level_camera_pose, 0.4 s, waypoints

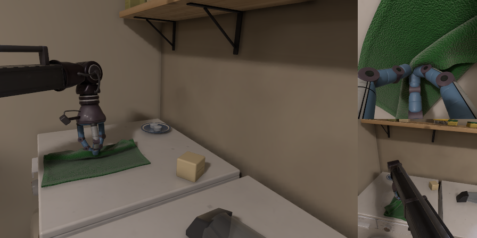R -260 328 671, 8 99 -14, -50 17 85, 4, tips 0 -19 143, 5 -3 146, -4 -3 146. Camera 362, 1 30 95, 100 -4 0
R435582418508599486450517585004t500500500i500500500m500500500

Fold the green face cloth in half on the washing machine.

R442582406509598485450518585040t500522486i462484460m539482459
